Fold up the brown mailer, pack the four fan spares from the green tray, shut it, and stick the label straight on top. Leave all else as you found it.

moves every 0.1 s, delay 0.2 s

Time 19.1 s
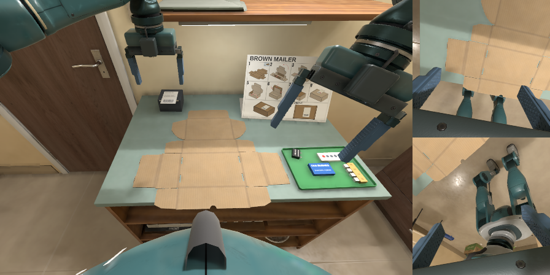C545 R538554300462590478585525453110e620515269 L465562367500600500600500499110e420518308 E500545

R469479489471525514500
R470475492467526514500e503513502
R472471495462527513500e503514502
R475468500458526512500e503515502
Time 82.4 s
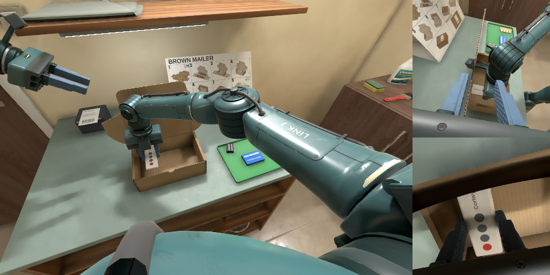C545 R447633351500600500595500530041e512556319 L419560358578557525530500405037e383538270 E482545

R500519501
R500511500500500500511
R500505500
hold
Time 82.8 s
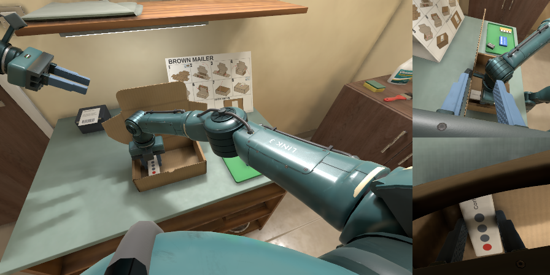C545 R447642351500600500595500530041e509562316 L419560358578557525530500405037e383538270 E482545

hold
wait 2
R500490500
R500478500e507483512
R501462500
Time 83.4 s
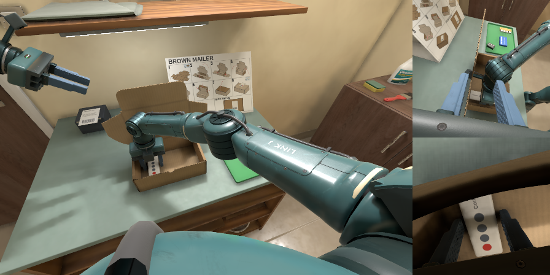C545 R447643351500600500595500530052e509563315 L419560358578557525530500405037e383538270 E482545

R504452500
R514451503
R527461506
R546476511e549478521
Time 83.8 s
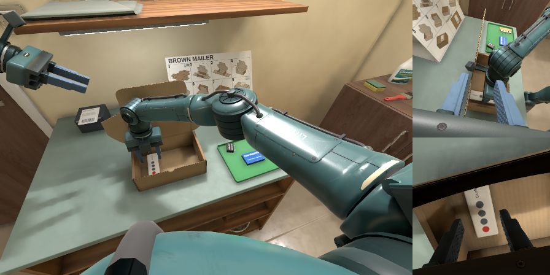C545 R448628351500600500595500530052e514552321 L419559358578557525530500405037e383537270 E482545

R560488515e558483519
R568495518
R570498519 L500500500
R570499519e561494503
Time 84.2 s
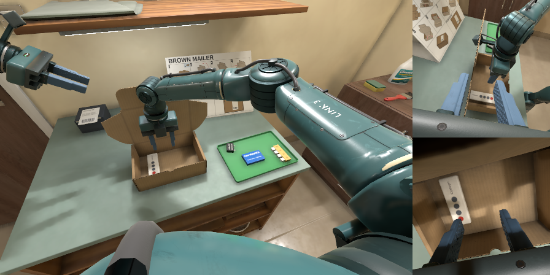C545 R465616355500600500595500530052e534542329 L419559358578557525530500405037e383538270 E482545

R571499518e559494497
R570500514500499499500e557496492
R572502509e558497487
R571505502e556499483
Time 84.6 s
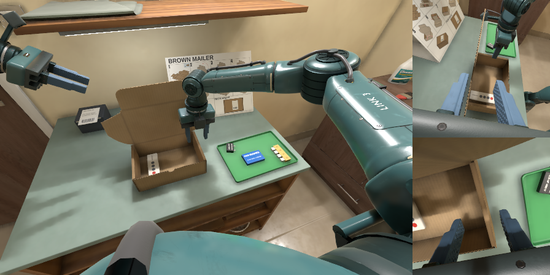C545 R494615362499600500595501530052e560540331 L419560358578557525530500405037e383538270 E482545

R570507497500500500500e555499478
R572509494
R572509493500499499500
R572509492
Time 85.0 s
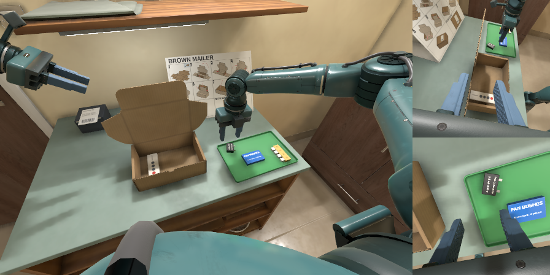C545 R525617364500600500595500531052e585539323 L419560358578557525530500405037e383538270 E482545

R570509492
R568508493
R563507494500499500500
R547506495
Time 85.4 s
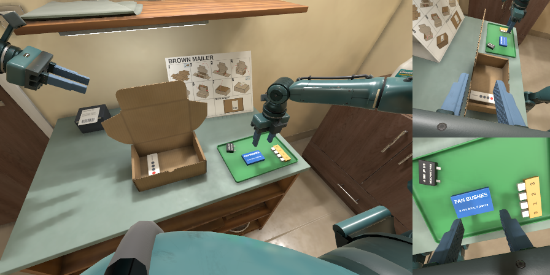C545 R555621360500600500595500532052e605541309 L419560358578557525530500405037e383538270 E482545

R531504496
R515502499
R505500500
hold
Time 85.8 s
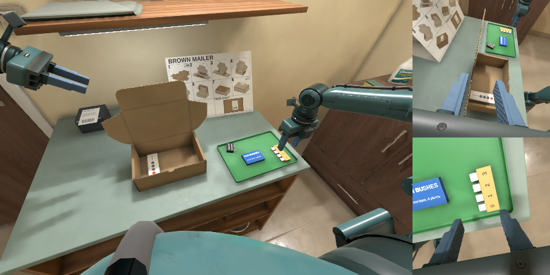C545 R575623358499600500594501533052e614542298 L419560358578557525530500405037e383538270 E482545

hold
R499508504500500499503e496498507
R498516508500500500504
R497525512500500500500
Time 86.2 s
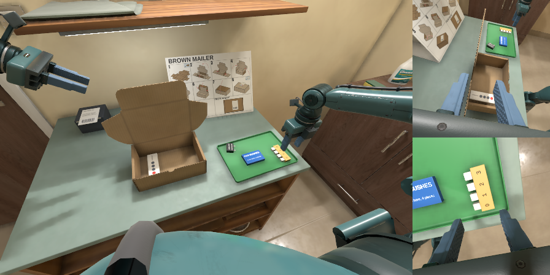C545 R577623358500600500595500533052e614542298 L419560358578557525530500405037e383538270 E482545

R497531513
R498530509
R499525505
R500518502
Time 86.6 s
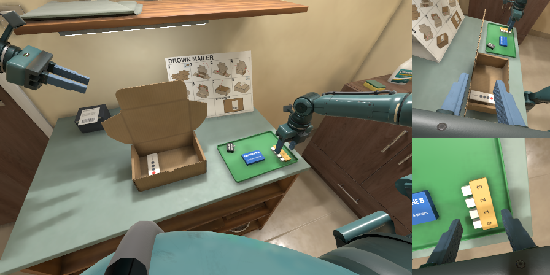C545 R576634363500600499595500533056e610544304 L419559358578557525530500405037e383537270 E482545

R500513501
R500507500
hold
hold
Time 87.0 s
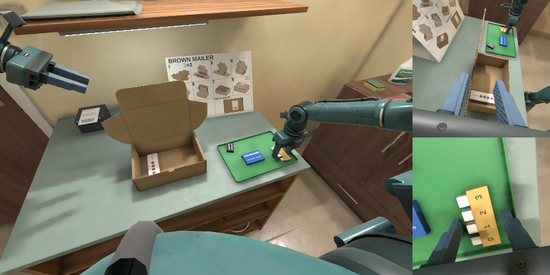C545 R576642363500600499595500533056e607547307 L419559358578557525530500405037e383537270 E482545

R500500500500500500464
hold
hold
hold
hold
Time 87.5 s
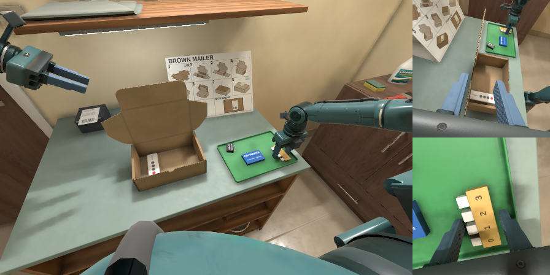C545 R576642363500600500595500533047e606547307 L419559358578557525530500405037e383538270 E482545

hold
R500498500
R500490500
R500481500
R501476500
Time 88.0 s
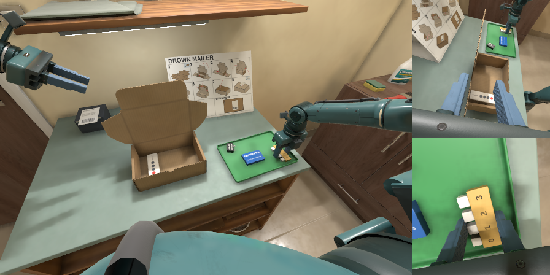C545 R576641363500600500595500533040e607547307 L419559358578557525530500405037e383538270 E482545

R500478499
R500486500
hold
hold
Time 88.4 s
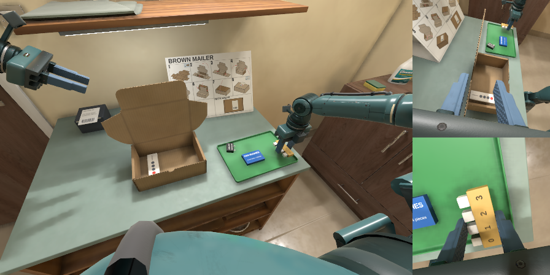C545 R576633363500600500595500533040e609545304 L419559358578557525530500405037e383538270 E482545

hold
R498492499e502494498
R494483499e502492498
R481476499e499491502
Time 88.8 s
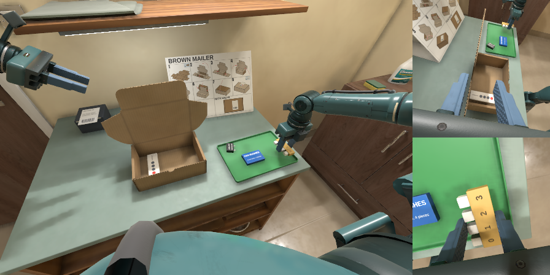C545 R576632363500600500595500533040e609544304 L419559358578557525530500405037e383538270 E482545

R466476500
R449481500500501500500
R438487500
R432490501
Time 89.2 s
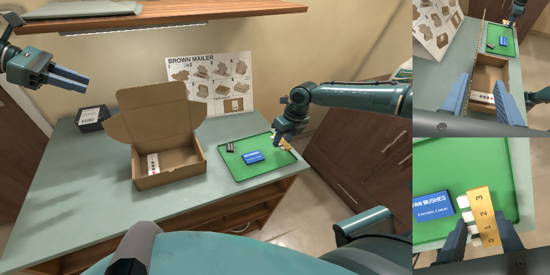C545 R568623363500600500595500533040e608541306 L419559358578557525530500405037e383538270 E482545

R431491501e460495530
R432491500499501501500e457495529
R432491500e454495526
R433492500
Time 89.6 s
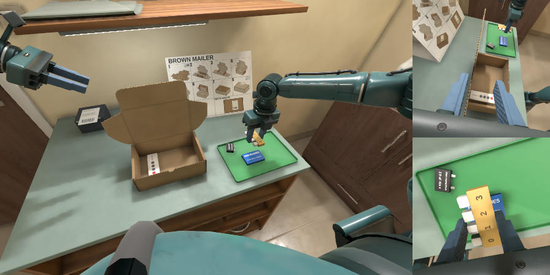C545 R541619364501600500595499532040e595540317 L419560358578557525530500405037e383538270 E482545

R431492501
R431495499
R433499498
R437504498e443505508
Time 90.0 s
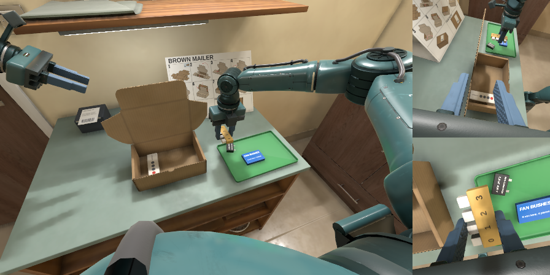C545 R508614364500600500595500531040e568539329 L419559358578557525530500405037e383537270 E482545

R445511498e447506503
R460523498
R476535499
R489542499500501500500
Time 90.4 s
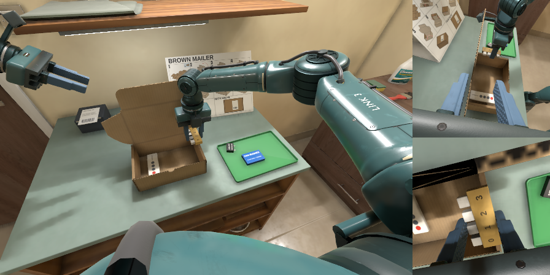C545 R483618363500600500595500531040e546543331 L419560358578557525530500405037e383538270 E482545

R494543500
R497536500
R499528500
R500519500
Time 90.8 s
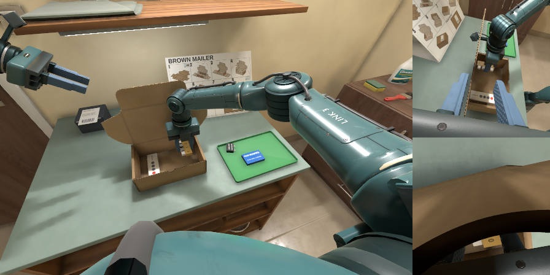C545 R478633363500600499595500530040e540552330 L419560358578557525530500405037e383538270 E482545

R501512500501500500511
hold
R500501500
hold
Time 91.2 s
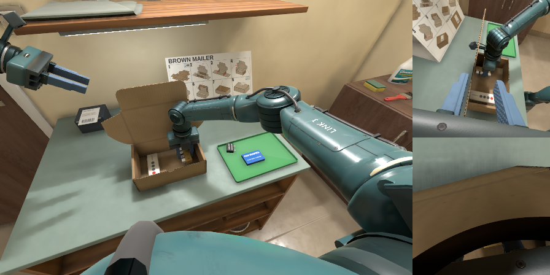C545 R478642363500600500595500530041e538557328 L419560358578557525530500405037e383538270 E482545

hold
hold
R500490500
R500479500e505485504
R500462500e509475506
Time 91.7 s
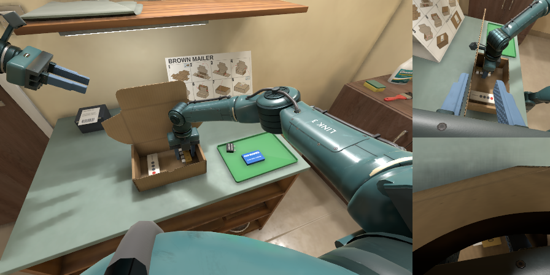C545 R478642363500600500595500530051e538557328 L419560358578557525530500405037e383538270 E482545

R502451499499500500510e512471506
R508448500e520470504
R518454501499500500521e526472503
R536471504500500500500
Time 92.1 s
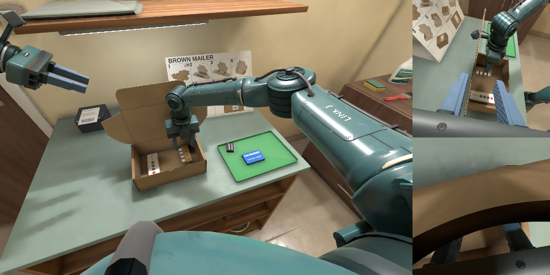C545 R479622363500600500595500530061e544545331 L419559358578557525530500405037e383537270 E482545

R551487506500501500505
R560499506499506500500
R559504503499513500500e549497492 Le500499500
R552507499499524500500e544498490
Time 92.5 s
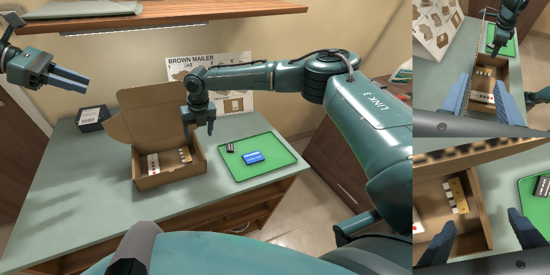C545 R495614364500600500596500529074e557540331 L419560358578557525530500405037e383538270 E482545

R544508495500535500500e537497489
R538509493499543500500
R536509492499547500500
R536509491499548500500
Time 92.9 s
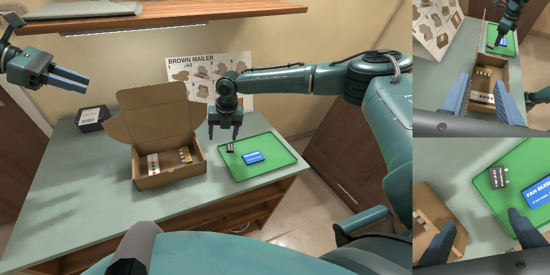C545 R516617363500600500599500489074e576539327 L419560358578557525530500405037e383537270 E482545

R535509491499547500500
R534509492499546500500e526501486
R531509492499543500500e522500487
R523506494499532500500e517500489
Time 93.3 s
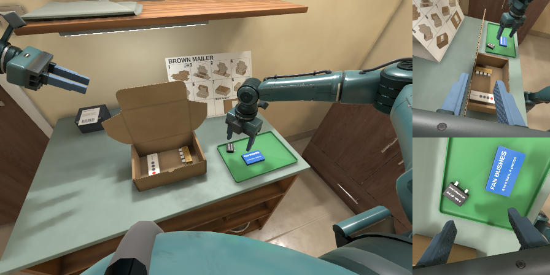C545 R531621360500600500569500428074e589540321 L419560358578557525530500405037e383537270 E482545

R516504496500522500500e512501492
R507501499500511500500
R502500499
R500500500
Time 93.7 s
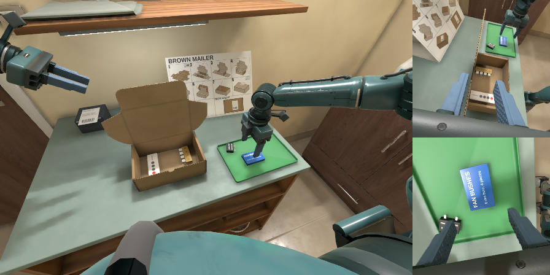C545 R540623357500600500533500405074e596540316 L419560358578557525530500405037e383537270 E482545

hold
R501501500
R504507501
R508515503500499500500
R513525504500498500500
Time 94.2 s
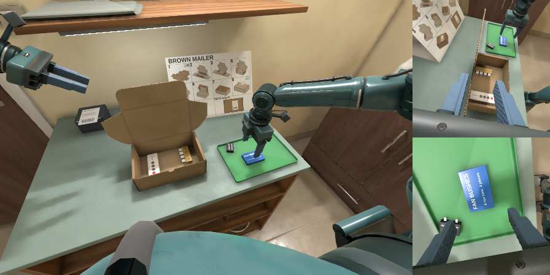C545 R540623357500600500532500405074e597540316 L419559358578557525530500405037e383537270 E482545

R515530505
R512530504500499500500
R506526502
R502519500
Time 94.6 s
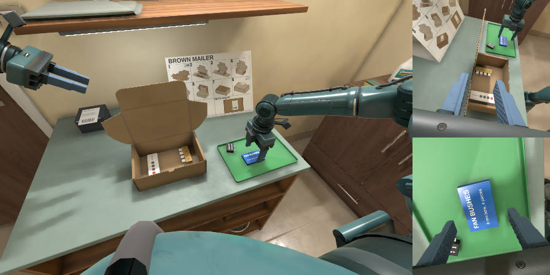C545 R546634359500600499534499406074e597544316 L419559358578557525530500405037e383537270 E482545

R500513500e495503503
R500506500
R500502500
hold
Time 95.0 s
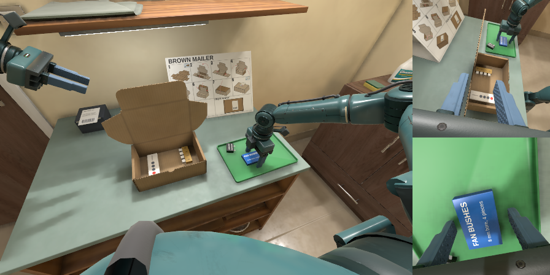C545 R547642359500600499534500406074e595548316 L419560358578557525530500405037e383538270 E482545

R500500500500500500460
R500500500500500500460
R500500500500500500460
R500500500500500500467
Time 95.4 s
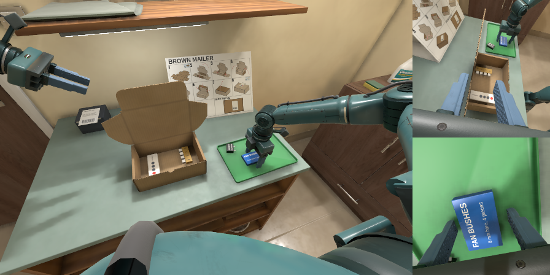C545 R547642359500600500534500406067e595548317 L419560358578557525530500405037e383538270 E482545

hold
hold
R500498500
R500490500
R500481500
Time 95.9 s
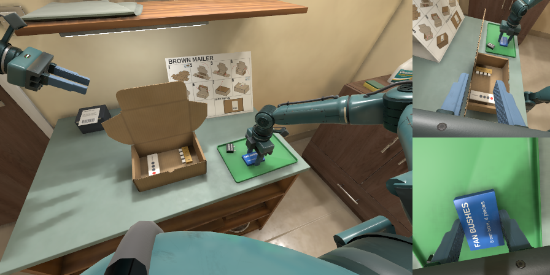C545 R547642359500600500534500406049e595548317 L419560358578557525530500405037e383538270 E482545

R500476500
R500478500
R499486500
hold
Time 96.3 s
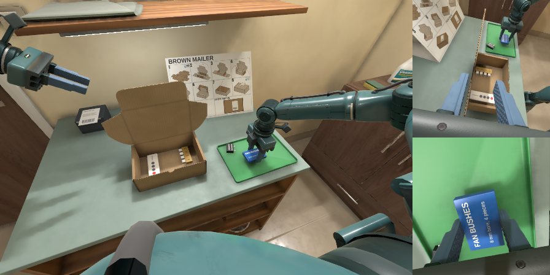C545 R547636359500600500534500406049e597546315 L419560358578557525530500405037e383538270 E482545

hold
hold
R499492500500498500500
R497483500500495500500
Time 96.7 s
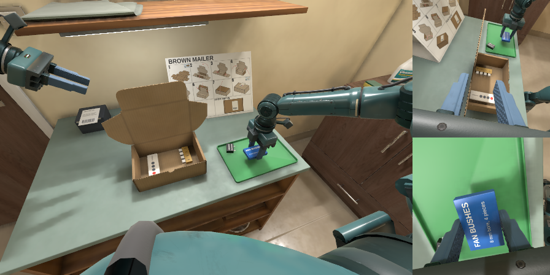C545 R546632359500600500534500406049e598545315 L419560358578557525530500405037e383538270 E482545

R490476501501487500500
R481475501501477500500e493489507
R471480503500466500500e483490512
R466487504500459499500e475494517
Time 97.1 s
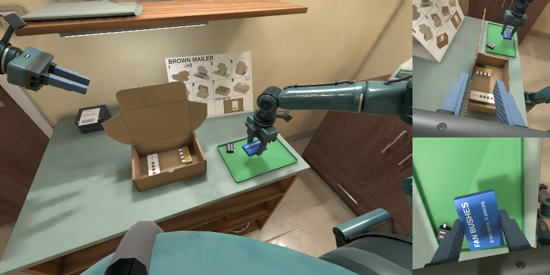C545 R544625359500600500547500412049e598543315 L419560358578557525530500405037e383538270 E482545

R463490506501455499500
R462490506501454500500
R462491505500454500500
R461491505501455500500
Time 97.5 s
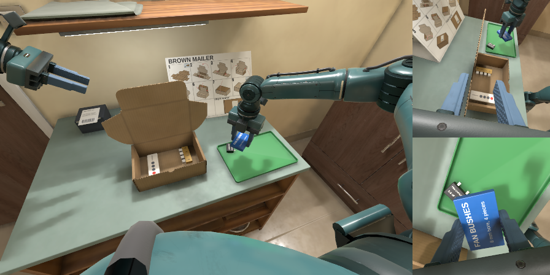C545 R527618362500600500592500462049e587539322 L419560358578557525530500405037e383537270 E482545

R458492504501459500500e466497513 Le500500501
R453494501501466500500e462498513
R445495498501478500500e455498512
R439498494500489500500
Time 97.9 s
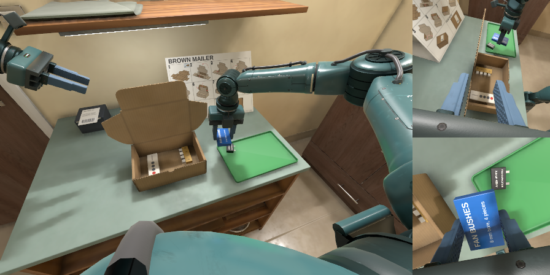C545 R512615363500600500599500515049e577539327 L419560358578557525530500405037e383537270 E482545

R434499493
R433500491500499500500
R438504491e441508498
R444510492e446508493
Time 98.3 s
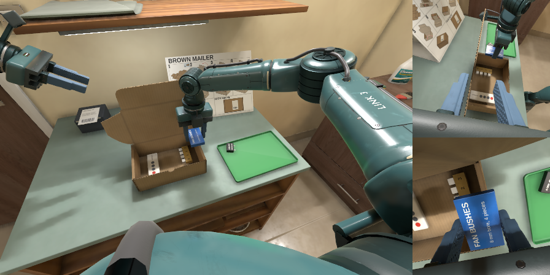C545 R486614361500600499595500530049e555540331 L419559358578557525530500405037e383537270 E482545

R460523495
R475535497
R488543499
R494543499
